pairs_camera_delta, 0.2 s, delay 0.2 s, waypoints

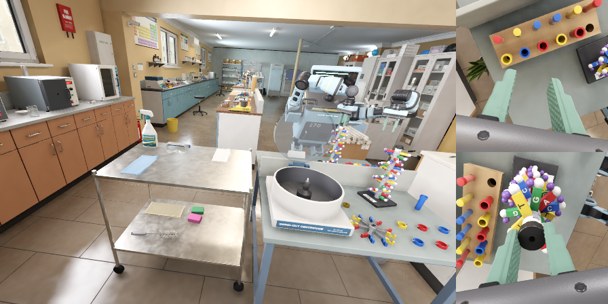R 773 -194 1282, -5 92 40, -35 -39 85, 27. L 993 -138 1177, -22 95 20, -77 -30 56, 36. Base. Camera 618, 6 -92 -40

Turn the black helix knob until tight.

R: position x=+0 y=-1 z=-1 rotation rx=-0.3 ry=+5.0 rz=+2.2 grip=+12 | L: position x=+0 y=+0 z=+0 rotation rx=+0.3 ry=-0.3 rz=-0.3 | base forward=+0 left=+0 turn_left=+0.0
